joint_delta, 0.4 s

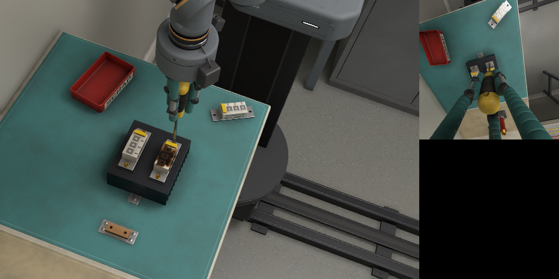R joints 18 -12 10 122 -15 57 -49, 486 -78 1041, -1 0 -100, -46 89 1, 28. Torso joints 813. Base. Camera 1113 77 1915, -55 -7 -83, -33 93 14

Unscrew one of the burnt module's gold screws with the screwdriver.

R428614490515503490949491 B500500500
